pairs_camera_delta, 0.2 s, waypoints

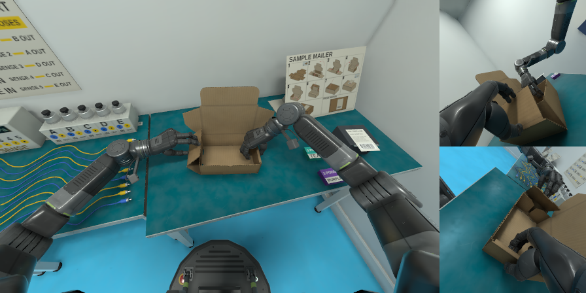R 136 36 647, 9 61 79, -100 9 4, 23, tips 15 28 124, 23 65 125, 6 66 125, -10 41 66, -21 39 60. L -108 6 588, 73 17 67, -62 59 53, 55, tips 11 -13 124, 24 -85 126, 6 -80 125, -10 -42 58, -21 -41 53. Base. Head 0 47. Camera 569, 0 -61 -79

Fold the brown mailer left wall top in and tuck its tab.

R: position x=-4 y=+0 z=+0 rotation rx=-0.1 ry=-0.4 rz=+0.4 grip=-15 thumb thumb_x=+2 thumb_y=+20 thumb_z=-6 index index_x=+0 index_y=+0 index_z=+0 middle middle_x=+0 middle_y=+0 middle_z=+0 ring ring_x=-1 ring_y=-1 ring_z=+0 little little_x=+0 little_y=+0 little_z=-1 | L: position x=-9 y=+5 z=+17 rotation rx=-0.2 ry=+1.1 rz=+0.3 grip=-1 thumb thumb_x=+4 thumb_y=+1 thumb_z=+0 index index_x=-1 index_y=+4 index_z=+0 middle middle_x=+0 middle_y=-1 middle_z=+0 ring ring_x=+0 ring_y=+1 ring_z=+3 little little_x=+0 little_y=+1 little_z=+3 | base forward=+0 left=+0 turn_left=+0.0
